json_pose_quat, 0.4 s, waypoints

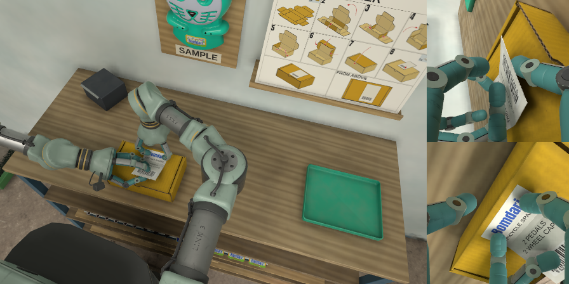R 536 41 83, 0 0 -100, -100 -9 0, 47, tips 0 -32 147, 27 16 147, -27 16 147. L 446 39 103, 33 -87 -36, -78 -5 -62, 23, tips 0 22 146, 16 -9 146, -16 -10 146. Base. Camera 133 -266 884, 52 16 -84, 35 -93 4
{"right": {"position": [0.536, 0.041, 0.083], "rotation": [0.002, 0.739, -0.673, -0.002], "gripper": 0.047, "thumb": [0.000, -0.032, 0.147], "index": [0.027, 0.016, 0.147], "middle": [-0.027, 0.016, 0.147]}, "left": {"position": [0.446, 0.039, 0.103], "rotation": [0.135, 0.469, -0.677, 0.551], "gripper": 0.023, "thumb": [0.000, 0.022, 0.146], "index": [0.016, -0.009, 0.146], "middle": [-0.016, -0.010, 0.146]}, "base": [0.000, 0.000, 0.000]}

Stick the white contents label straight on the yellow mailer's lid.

{"right": {"position": [0.535, 0.040, 0.075], "rotation": [-0.001, 0.739, -0.673, 0.001], "gripper": 0.048, "index": [0.027, 0.017, 0.148], "middle": [-0.028, 0.017, 0.148]}, "left": {"position": [0.441, 0.039, 0.107], "rotation": [0.137, 0.470, -0.677, 0.550], "gripper": 0.024, "thumb": [0.000, 0.021, 0.147]}, "base": [0.000, -0.001, 0.000]}
